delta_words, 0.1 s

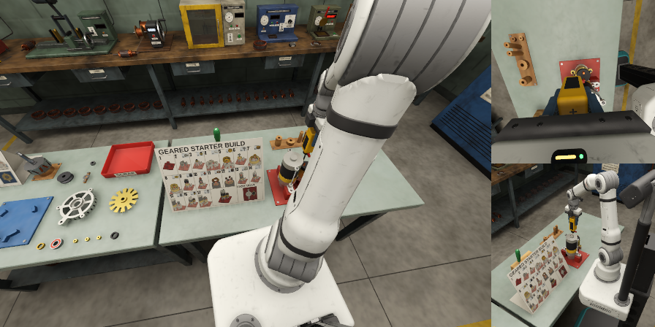R 257 501 497, 3 100 0, 15 -1 -99, 42. Base. Head -15 53. Camera 782, 0 80 60, 100 0 0

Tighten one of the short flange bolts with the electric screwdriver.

R down 5 tipaway 0 close 10 B500500500 E500500
